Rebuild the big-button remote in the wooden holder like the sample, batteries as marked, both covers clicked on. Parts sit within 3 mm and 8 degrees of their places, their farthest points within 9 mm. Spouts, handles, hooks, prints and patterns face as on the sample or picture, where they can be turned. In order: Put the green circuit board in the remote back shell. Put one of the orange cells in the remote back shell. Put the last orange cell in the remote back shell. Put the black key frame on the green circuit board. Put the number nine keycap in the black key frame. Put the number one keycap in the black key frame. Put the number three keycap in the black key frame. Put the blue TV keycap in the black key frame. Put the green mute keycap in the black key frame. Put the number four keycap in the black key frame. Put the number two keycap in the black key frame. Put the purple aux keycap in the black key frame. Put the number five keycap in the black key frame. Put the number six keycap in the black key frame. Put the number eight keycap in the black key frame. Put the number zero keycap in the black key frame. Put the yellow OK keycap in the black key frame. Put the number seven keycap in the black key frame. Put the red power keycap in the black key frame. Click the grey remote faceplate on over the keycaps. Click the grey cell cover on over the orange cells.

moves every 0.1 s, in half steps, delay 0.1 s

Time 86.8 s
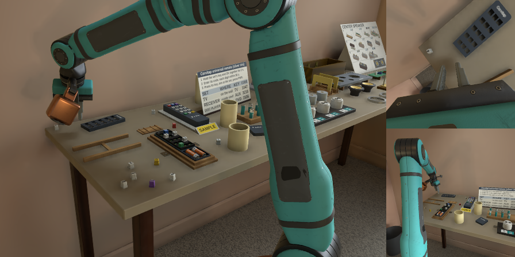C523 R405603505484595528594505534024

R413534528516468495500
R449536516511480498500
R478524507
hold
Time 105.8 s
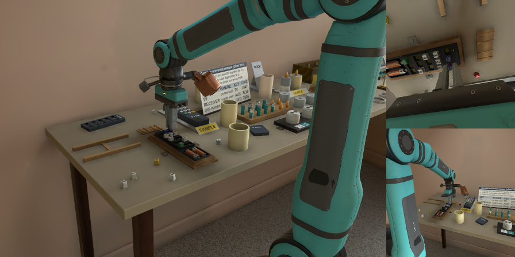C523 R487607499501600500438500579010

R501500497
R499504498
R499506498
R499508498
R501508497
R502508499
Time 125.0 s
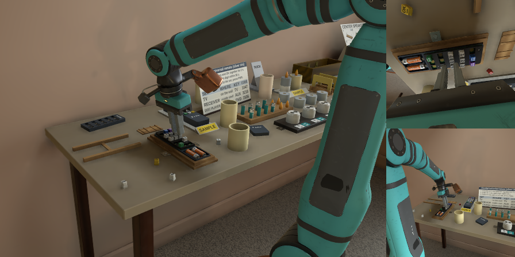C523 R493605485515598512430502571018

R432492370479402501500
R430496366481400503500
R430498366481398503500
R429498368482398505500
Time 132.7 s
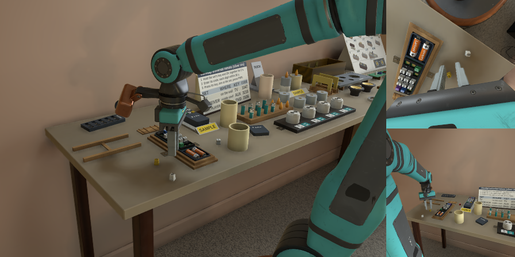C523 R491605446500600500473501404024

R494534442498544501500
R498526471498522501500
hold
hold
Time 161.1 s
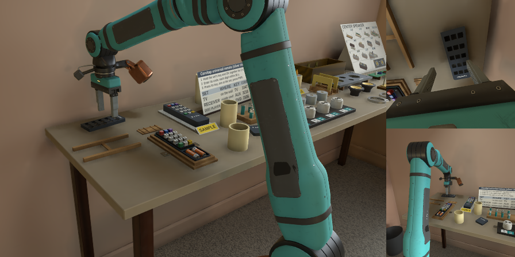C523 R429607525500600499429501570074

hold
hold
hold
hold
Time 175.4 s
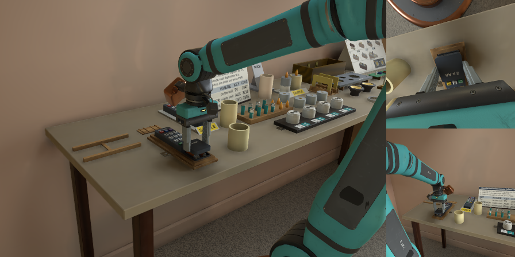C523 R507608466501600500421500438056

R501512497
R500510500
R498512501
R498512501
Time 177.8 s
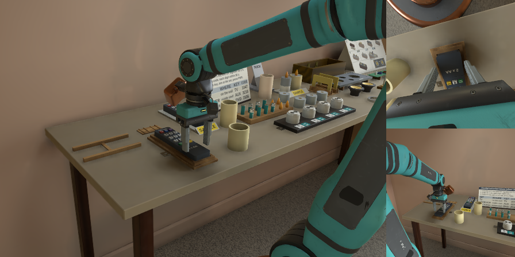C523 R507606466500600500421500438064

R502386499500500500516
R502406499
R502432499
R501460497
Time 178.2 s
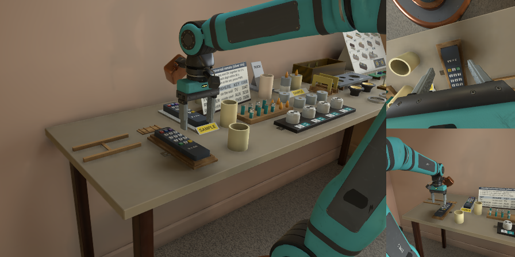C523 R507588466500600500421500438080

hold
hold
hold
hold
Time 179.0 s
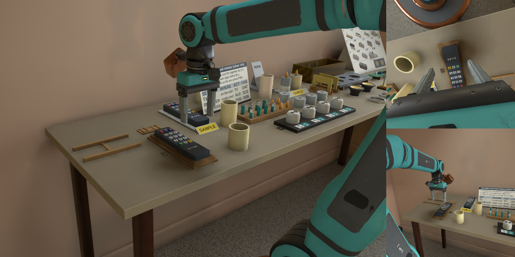C523 R507586466500600500421500438080

hold
hold
hold
hold
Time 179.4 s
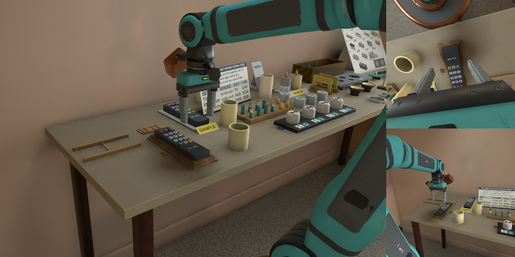C523 R507586466500600500421500438080

done
